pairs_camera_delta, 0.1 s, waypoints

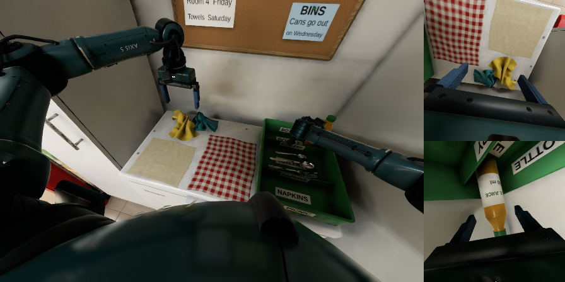R 464 -49 629, 76 -4 64, -51 -66 56, 86. L -111 -144 543, 0 66 75, -95 -23 20, 110. Base. Camera 581, 0 -66 -75

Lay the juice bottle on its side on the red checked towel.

R: position x=+9 y=-3 z=+9 rotation rx=-0.4 ry=-0.4 rz=-0.3 grip=-2 | L: position x=+0 y=+0 z=+0 | base forward=-1 left=-1 turn_left=+0.0
